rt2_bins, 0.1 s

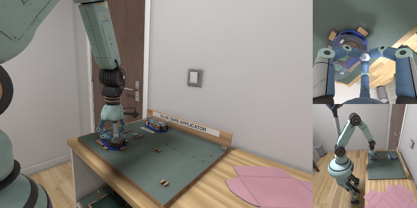R 352 119 59, -1 0 -100, -99 -11 1, 19, tips 0 -17 133, 15 9 133, -15 9 133. Base. Camera 15 -418 357, 72 66 -23, 68 -73 4

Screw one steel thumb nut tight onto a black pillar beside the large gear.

0 128 128 128 128 128 105 226 128 126 128 128 128 128 126 129 128 128 128 128
